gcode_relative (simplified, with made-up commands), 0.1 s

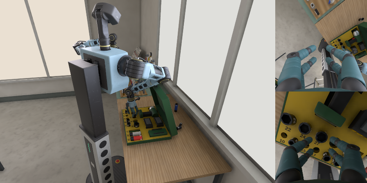R 258 2 73, 7 -1 -100, -8 -100 1, 42, tips 18 -29 131, 19 29 131, -19 29 131, -19 -29 131. L 331 302 437, 0 0 -100, 34 -94 0, 24, tips 19 20 131, 19 -20 131, -19 -20 131, -19 20 131. Base. Camera -451 -783 812, 63 64 -45, 71 -70 -1

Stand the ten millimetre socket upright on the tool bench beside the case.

T1 G91 G1 X2.8 Y-6.9 Z24.2 A0.5 B-0.4 C-3.5 S42.3
